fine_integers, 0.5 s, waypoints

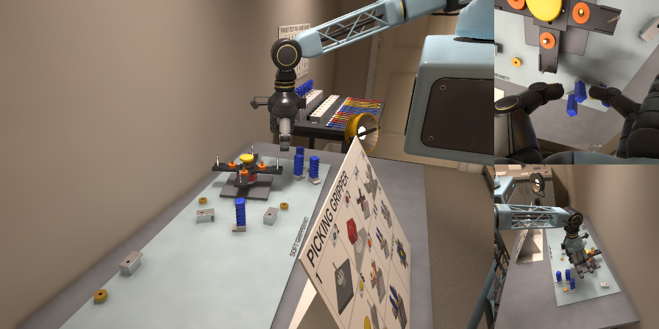R 515 -334 137, 1 1 -100, 43 -91 0, 38, tips 0 -32 158, 30 125 157, 0 30 160, -30 124 157. Camera 173 515 505, 44 -79 -43, -88 -47 -4
51492,-33355,13728,-30612,-6829,-120,3829,0,-3194,15771,3034,12464,15709,0,2965,16044,-3034,12403,15736

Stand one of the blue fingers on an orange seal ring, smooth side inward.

43689,-36444,13117,-30681,6411,-79,3870,0,-3225,15776,3034,12467,15725,0,2975,16037,-3034,12343,15776
